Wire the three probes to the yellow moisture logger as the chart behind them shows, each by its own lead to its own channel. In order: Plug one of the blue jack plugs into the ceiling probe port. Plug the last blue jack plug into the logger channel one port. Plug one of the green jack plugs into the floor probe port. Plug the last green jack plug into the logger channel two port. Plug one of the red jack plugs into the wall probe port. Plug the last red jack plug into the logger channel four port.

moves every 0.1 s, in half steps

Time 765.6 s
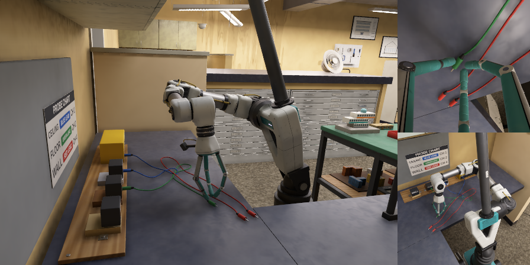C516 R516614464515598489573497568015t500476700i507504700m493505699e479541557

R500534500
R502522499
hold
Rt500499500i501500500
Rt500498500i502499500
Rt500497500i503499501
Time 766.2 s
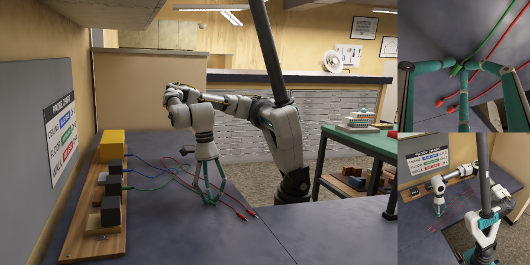C516 R516619464515598489572497569014t500477699i506505699m493505699e479543557

Rt500502501i499499501m502498500
R502504499t500503501i498498501m504497500
Ri497498501
Rt500505500i497497500m504498500
Rt500505500
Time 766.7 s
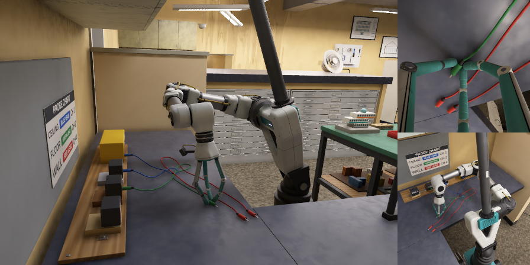C516 R516619464515598489572497569008t500480700i504503700m494502700e479543557

R502508499t500505500
Rt500505498i493496497m509496496
Rt500515495i481489491m521489490
Rt500523491i470483483m532483482
Rt500524491i469482482m534482480
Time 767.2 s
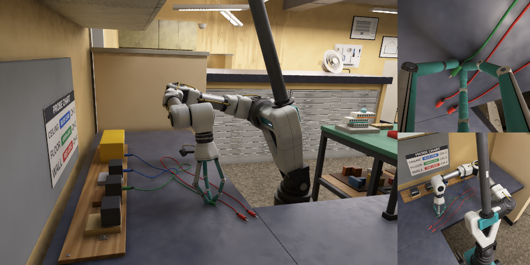C516 R516619464515598489572497569004t500483698i503502699m495502700e479543557

R504506500
hold
R504502500
R503484501e503484501
R498460505e502478508
R482440526501508502500t500520493i473485485m529484484e500468537
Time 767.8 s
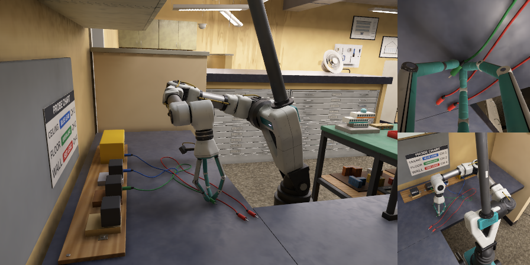C516 R515615465515598490572496569003t500484698i503501698m496501700e479541557

R466436551500520500500t500515495i478488489m524487488e496468571
R452452570500532500500e494476592
R447472577500538500500
R445486578500542500500
R447492577502544499500
